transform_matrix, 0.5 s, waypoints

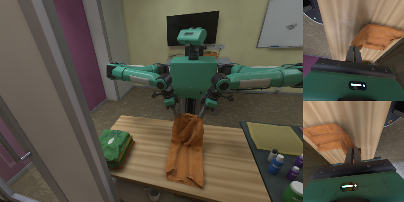R 497 -66 991, -2 33 -95, -100 -3 1, 5. L 493 69 995, 1 -33 -94, 100 3 0, 5. Base. Camera 1184 15 1458, -83 -28 -48, -28 96 -7
right matrix: 0.026 -1.000 -0.015 0.497 -0.945 -0.030 0.326 -0.066 -0.327 0.006 -0.945 0.991; gripper: 0.005
left matrix: -0.023 1.000 0.012 0.493 0.944 0.026 -0.329 0.069 -0.329 0.003 -0.944 0.995; gripper: 0.005
base: 0.000 0.000 0.000

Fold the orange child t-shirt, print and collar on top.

right matrix: 0.018 -1.000 -0.014 0.449 -0.945 -0.021 0.327 -0.065 -0.327 0.007 -0.945 0.981; gripper: 0.007
left matrix: -0.009 1.000 0.006 0.446 0.944 0.010 -0.329 0.070 -0.329 0.002 -0.944 0.983; gripper: 0.007
